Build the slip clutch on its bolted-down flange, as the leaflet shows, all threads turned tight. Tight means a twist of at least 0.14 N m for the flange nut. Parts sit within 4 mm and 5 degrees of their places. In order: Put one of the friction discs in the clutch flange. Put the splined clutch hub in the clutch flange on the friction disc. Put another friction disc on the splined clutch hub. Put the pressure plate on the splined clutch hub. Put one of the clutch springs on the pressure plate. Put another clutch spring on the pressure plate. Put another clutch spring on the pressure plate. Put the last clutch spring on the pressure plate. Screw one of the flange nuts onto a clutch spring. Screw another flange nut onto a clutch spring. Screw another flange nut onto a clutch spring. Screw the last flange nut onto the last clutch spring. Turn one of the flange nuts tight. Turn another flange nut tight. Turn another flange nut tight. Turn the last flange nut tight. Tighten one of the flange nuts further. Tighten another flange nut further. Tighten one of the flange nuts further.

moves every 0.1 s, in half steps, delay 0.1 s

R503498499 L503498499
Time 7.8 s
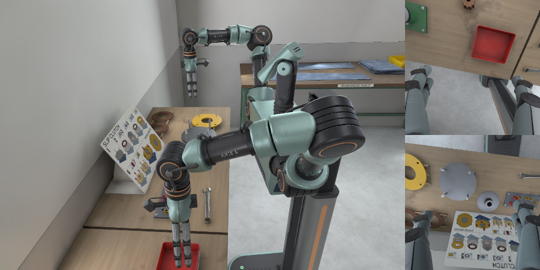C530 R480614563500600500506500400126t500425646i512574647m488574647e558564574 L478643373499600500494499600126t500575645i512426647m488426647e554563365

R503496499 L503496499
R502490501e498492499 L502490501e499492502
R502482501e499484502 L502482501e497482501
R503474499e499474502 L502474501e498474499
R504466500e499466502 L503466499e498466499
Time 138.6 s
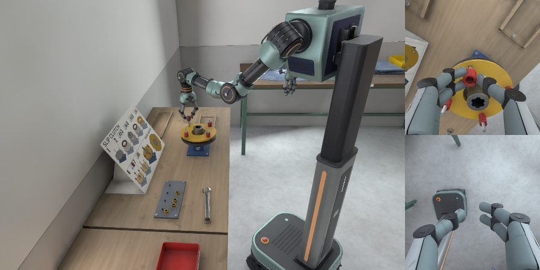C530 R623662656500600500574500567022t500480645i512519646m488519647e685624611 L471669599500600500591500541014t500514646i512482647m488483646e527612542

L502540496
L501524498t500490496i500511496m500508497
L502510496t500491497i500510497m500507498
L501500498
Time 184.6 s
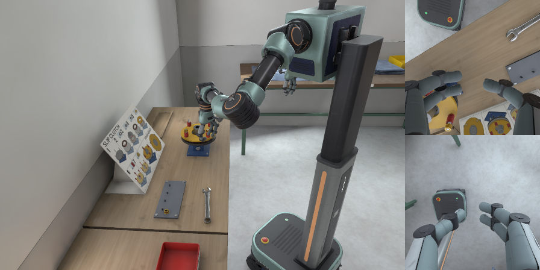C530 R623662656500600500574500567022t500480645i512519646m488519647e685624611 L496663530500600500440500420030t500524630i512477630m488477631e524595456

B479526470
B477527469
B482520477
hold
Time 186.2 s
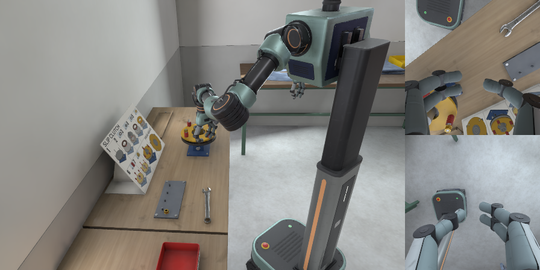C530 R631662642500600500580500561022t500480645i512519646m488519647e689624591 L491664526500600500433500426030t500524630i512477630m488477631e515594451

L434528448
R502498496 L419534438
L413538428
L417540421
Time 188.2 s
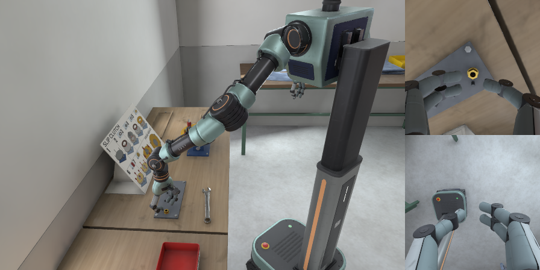C530 R631662642500600500580500561022t500480645i512519646m488519647e689624591 L450700459500600500433500425030t500524630i512477630m488477631e514594451

hold
L502508501
L502518501
L502528501
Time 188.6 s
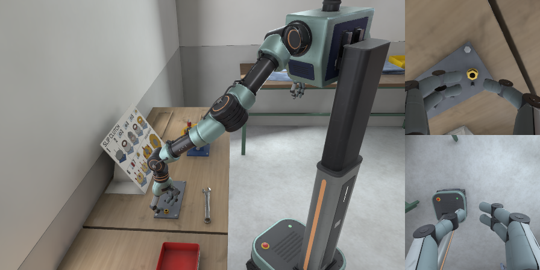C530 R631662641500600500580500561022t500480645i512519646m488519647e689624591 L450701459500600500433500425030t500524630i512477630m488477631e514595452

L500532500
L502528501
L502518501
L503508499500500500500
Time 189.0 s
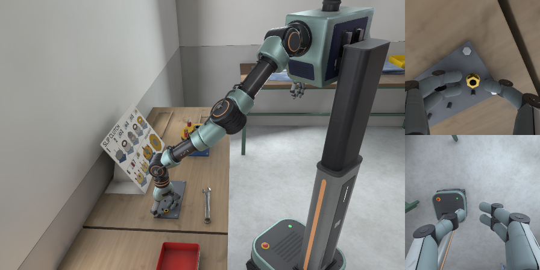C530 R631662641500600500580500561022t500480645i512519646m488519647e689624591 L450707459500600500433500425030t500524630i512477630m488477631e514601459

hold
hold
hold
Lt500494500i500504500m500504500
hold
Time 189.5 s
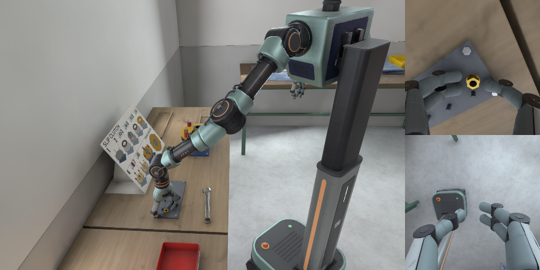C530 R631662642500600500580500561022t500480645i512519646m488519647e689624591 L450708459500600500433500426030t500524629i512477630m488477630e514602460

Li500505500m500505500
Lt500497500i500504500m500504500
Li500504501m500504501
Li500504501m500504501
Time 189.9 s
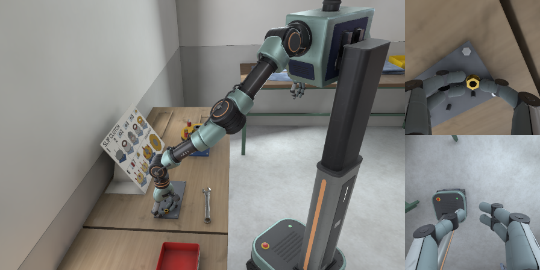C530 R631662642500600500580500561022t500480645i512519646m488519647e689624591 L450708459500600500433500426018t500518629i512483630m488483630e514602460

Lt500497501i500504501m500504501
Li500505500m500505500
Lt500496500i500505500m500505500
Lt500501500i500501500m500502500
Lt500499499i500502499m500501499
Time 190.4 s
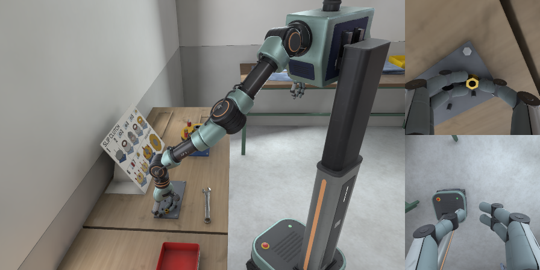C530 R631662642500600500580500561022t500480645i512519646m488519647e689624591 L450708459500600500433500426013t500517630i512486631m488487631e514602460

Lt500497497i500503498m500502498
L501498498
L501484498t500496498m500503499
L502464501500496500500
L503436515500484500500
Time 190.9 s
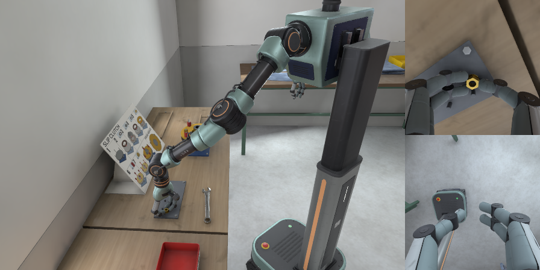C530 R631662642500600500580500561022t500480645i512519646m488519647e689624591 L450706459500600500434500425013t500517629i512486631m488487631e514601459

L507422535500468500500
L513434558500450500500
L517456576500434500500
L515466584500424500500
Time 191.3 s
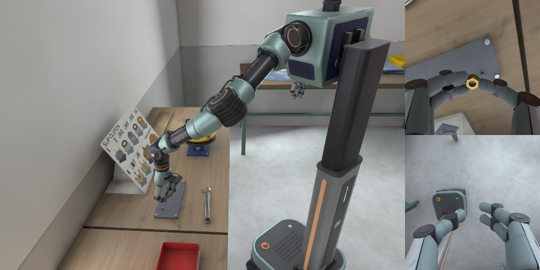C530 R631662641500600500580500561022t500480645i512519646m488519647e689624591 L451693468500600500457500410013t500517629i512486631m488487631e513588448

L513470588500420500500
L513472592502418501500
L515472593502416501500
L517470594500414500500
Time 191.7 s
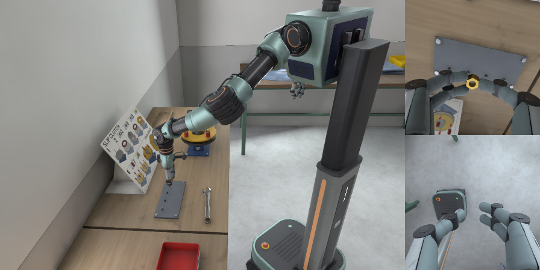C530 R631662642500600500580500561022t500480645i512519646m488519647e689624591 L454687487500600500514500401013t500517629i512486631m488487631e511587449

L518470597500410500500
L518470601500406500500
L517468603499406502500
L517468603499406502500
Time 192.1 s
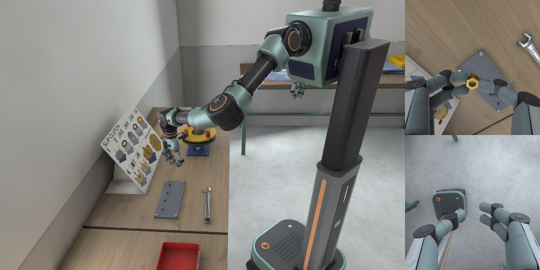C530 R631662641500600500580500561022t500480645i512519646m488519647e689624591 L457681509501600500572499431013t500517629i512486631m488487631e512596456

L519468604501404503500
L519468604500404500500
L518470601500406500500
L518472606499404502500
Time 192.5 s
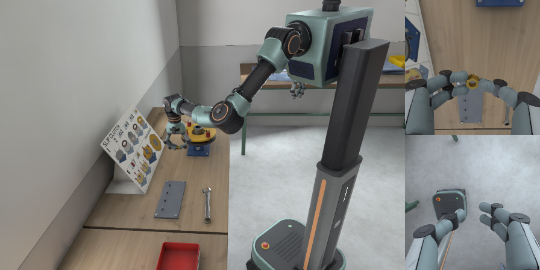C530 R631662641500600500580500561022t500480645i512519646m488519647e690624591 L460674531501600500600499493013t500517629i512486631m488487631e514608470

L519476604499404502500
L519478604499404502500
L518484601499406502500
L517486603501406503500
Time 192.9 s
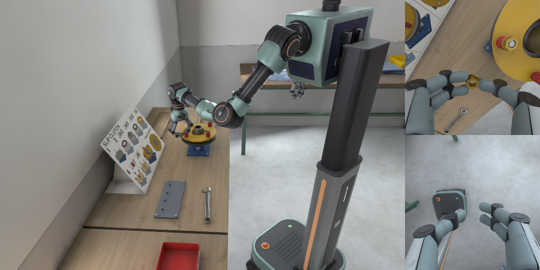C530 R631662642500600500580500561022t500480645i512519646m488519647e690624591 L464669554500600499581500559013t500517629i512486631m488487631e517617492

L518488601502406501500
L518488601500406500500
L517490603499406502500
L517490603499406502500
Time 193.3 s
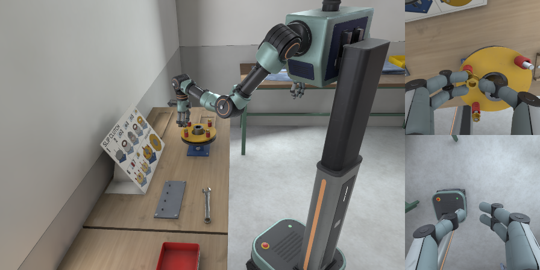C530 R631662642500600500580500561022t500480645i512519646m488519647e690623591 L467667576501600500524500597013t500517629i512486631m488487631e520618515

L517490599501410503500
L514492586501420503500
L512498560502442501500
L506504532502464501500
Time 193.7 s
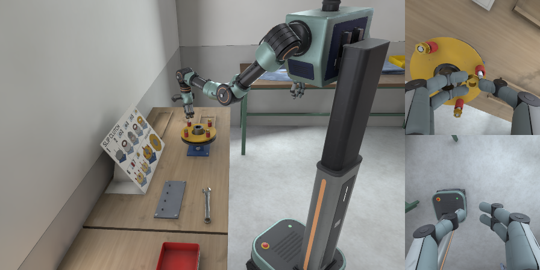C530 R631662642500600500580500561022t500480645i512519646m488519647e690623591 L470666596500600500464500593013t500517629i512486631m488487631e523611535

L503504513500482500500
hold
Lt500497499i500504498m500504497
hold
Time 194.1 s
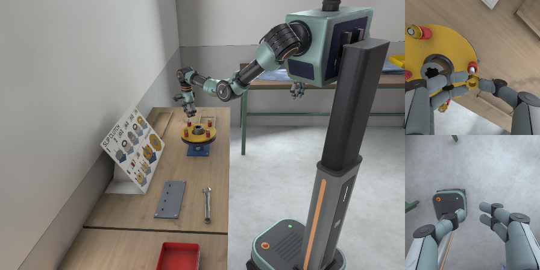C530 R631662642500600500580500561022t500480645i512519646m488519647e690623591 L470667599500600499453501588013t500517629i512486631m488487631e523608539

hold
Lt500497499i500502499m500502499
hold
L500498496
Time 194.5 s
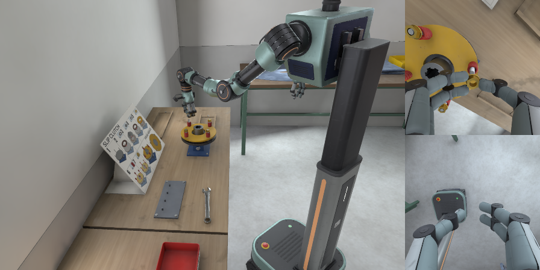C530 R631662642500600500580500561022t500480645i512519646m488519647e690623591 L470667599500600500453501588013t500517630i512486631m488488630e523609539

hold
hold
hold
L502510496501500503500
L502522496
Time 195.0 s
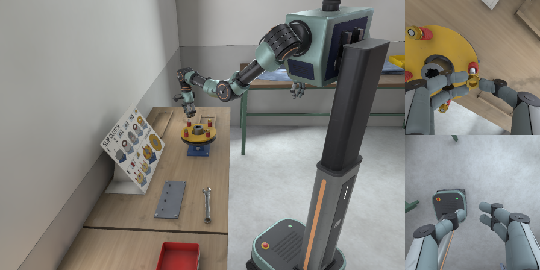C530 R631662642500600500580500561022t500480645i512519646m488519647e690623591 L470667599500600500453500589013t500517630i512486631m488488630e523609539

L502526496503500504500
L502520496
L502516496
L501514498
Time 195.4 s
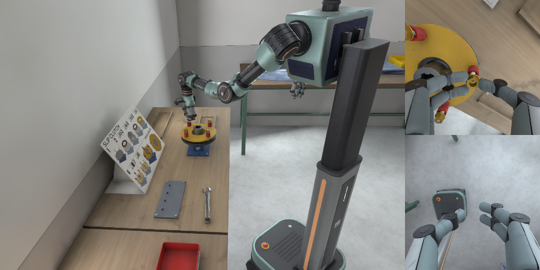C530 R631662642500600500580500561022t500480645i512519646m488519647e690623591 L470672599498600501453499588013t500517630i512486631m488488630e524610538

L501512498
L501510498500504500500
L501504498500518500500
L502502496500536500500
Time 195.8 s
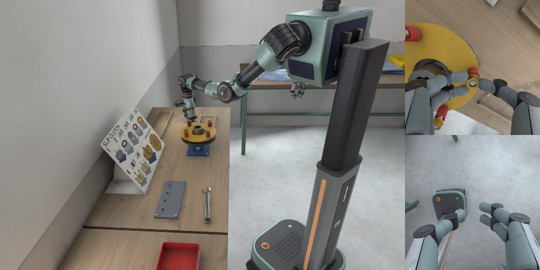C530 R631662642500600500580500561022t500480645i512519646m488519647e690623591 L470675599498600501456499590013t500517630i512486631m488488630e524610538

L502502496500570500500i500503499
L502502496500600500500
L502502496501616498500
L502500496501616498500t500497499i500504499m500503499
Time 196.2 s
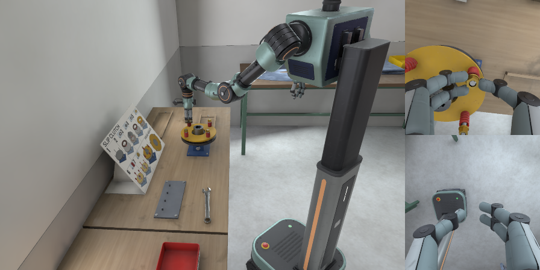C530 R631662642500600500580500561022t500480645i512519646m488519647e690623591 L470675599498600502510499599013t500517630i512486631m488488630e524610538

L502500496501616498500t500497499
L502500496501616498500
L502500496501614498500
L504500497500614500500
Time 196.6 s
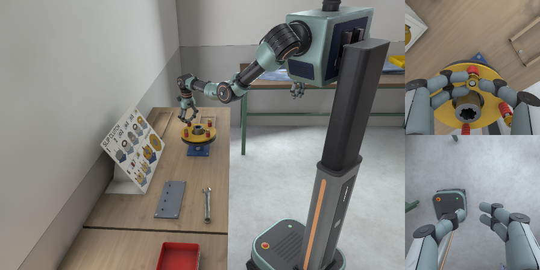C530 R631662642500600500580500561022t500480645i512519646m488519647e690623591 L470675598501600502581498559012t500516630i512486631m488488630e523610537

L504500497500616500500
L504500497501618498500
L504500497501620498500
L504500497501616498500
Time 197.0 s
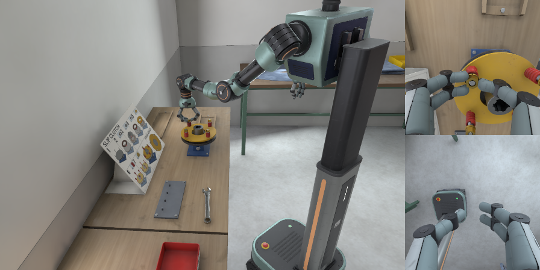C530 R631662642500600500580500561022t500480645i512519646m488519647e690623591 L470675598502600501598498478012t500516630i512486631m488488630e522609538

L505502498501620498500
L505502498501620498500
L505502498499618497500
L506502496498620499500
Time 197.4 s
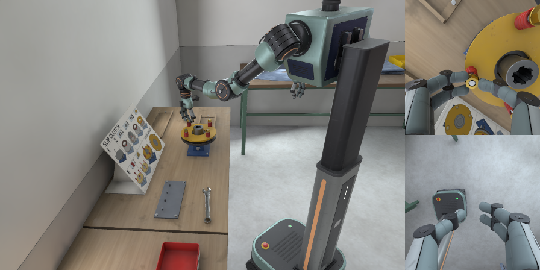C530 R631662642500600500580500561022t500480645i512519646m488519647e690623591 L470675598502600500546499411012t500516630i512486631m488488630e522608539

L506502496500618500500
L506502496501620498500
L506502496499620497500
L507502495498620499500
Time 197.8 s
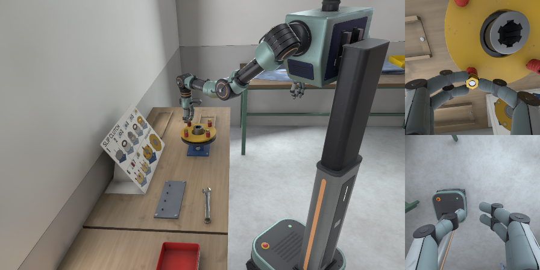C530 R631662642500600500580500561022t500480645i512519646m488519647e690623591 L470675599501600498462499407012t500516630i512486631m488488630e522607540

L507502495500620500500
L505502494499620497500
L505502494499618497500
L505502494500616500500
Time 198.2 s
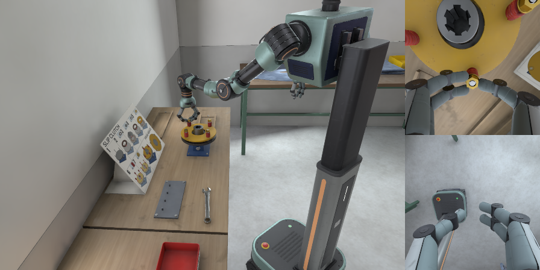C530 R631662642500600500580500561022t500480645i512519646m488519647e690623591 L470675599499600498404499471012t500516630i512486631m488488630e523608540

L504502493500618500500
L504502493500618500500
L503502495498586499500
L501500494498538499500
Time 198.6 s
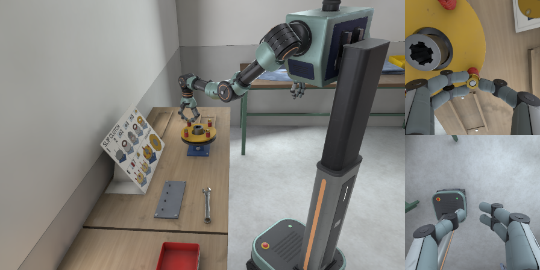C530 R632662642500600500580500561022t500480645i512519646m488519647e690623591 L470675599497600500414498551012t500517630i512487631m488488630e524609539

hold
hold
L501500494500500500500m500502499
L501500494500502500500t500499499i500501499m500501499
Lt500501500i500499500m500499500
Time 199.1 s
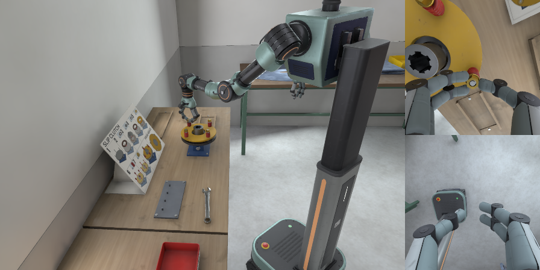C530 R631662642500600500580500561022t500480645i512519646m488519647e690623591 L470675599497600499419498558012t500517630i512487631m488488630e524609539

L501498494t500502500i500498500m500498500
L500484496502498496500t500503500i500496500m500496500
L499468497503492495500t500504500i500495500m500495500
L499464497502464496500t500507500i500491500m500491500
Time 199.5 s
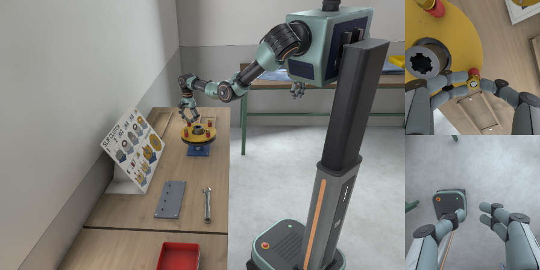C530 R631662642500600500580500561022t500480645i512519646m488519647e690623591 L470674599499600499419499559016t500519630i512485631m488487630e524609538

L501470498500434500500t500505500i500493500
L501474498500416500500
L501474498500412500500
L501478498500428500500
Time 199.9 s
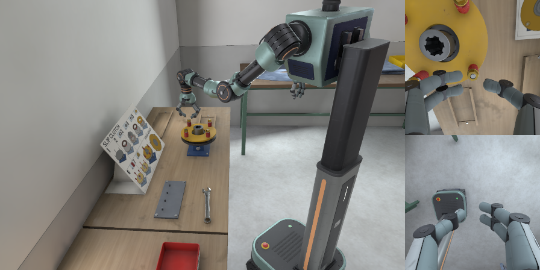C530 R631662642500600500580500561022t500480645i512519646m488519647e690623591 L470668599500600500402500522030t500525630i512477631m488478630e523609538

L501484498500448500500t500499500
L501492498500472500500
hold
Lm500499500
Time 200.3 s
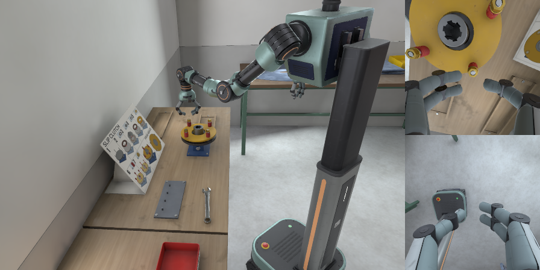C530 R631662642500600500580500561022t500480645i512519646m488519647e690623591 L470665599500600500402500482030t500524630i512477631m488478630e523609538

hold
Lt500501500m500499501
Lt500506506i500494505m500494506
Lt500519514i500479514m500479515
Lt500538517i500461516m500461516
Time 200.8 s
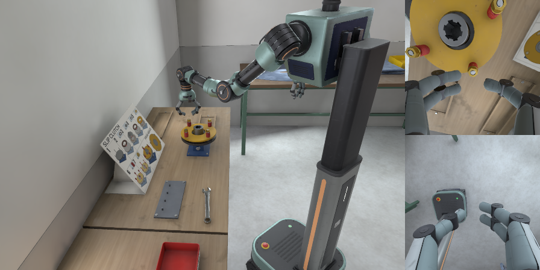C530 R631662642500600500580500561022t500480645i512519646m488519647e690623591 L470665599500600500402500482037t500527633i512474634m488473634e523609538

Lt500539511i500457510m500457510
Lt500531502m500470502
Lt500517498i500486498
Li500496499
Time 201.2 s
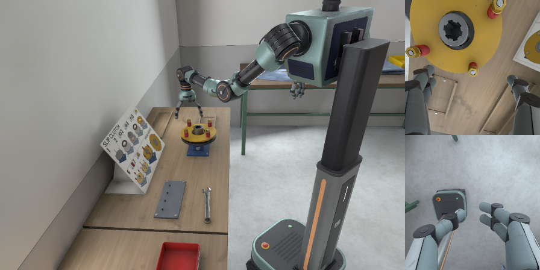C530 R631662642500600500580500561022t500480645i512519646m488519647e690623591 L470665599500600500402500482125t500570647i512428647m488428647e523609538

hold
Lt500496500i500504500m500503500
L501498498500494500500t500488500i500512500m500511500
L501498498500488500500t500488500
L501496498500476500500t500490499i500510499m500510499
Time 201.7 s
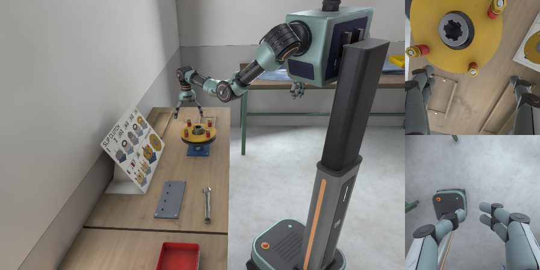C530 R631662642500600500580500561022t500480645i512519646m488519647e690623591 L470665599500600500402500480121t500570646i512432647m488431648e522609538

L502498496500464500500t500493499i500511499m500509499
L502498496497452501500t500494500i500511500m500510500
L500498496497442501500t500495500i500512500m500511500
L501498498499432502500t500494500i500513500m500511500
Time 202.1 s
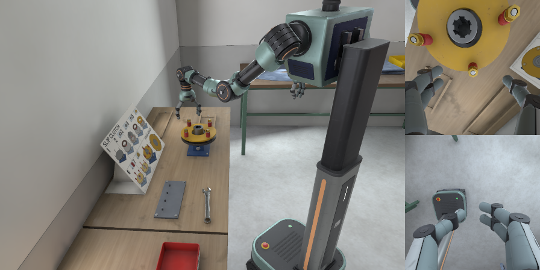C530 R631662642500600500580500561022t500480645i512519646m488519647e690623591 L470665599500600499410500457096t500558645i512446646m488444647e522609538

L501500498499424502500t500493500i500512500m500511500
L501498498499416502500t500492500i500512500m500511500
L501498498499408502500t500491500i500512500m500512500
L501498498499402502500t500491500i500512500m500512500
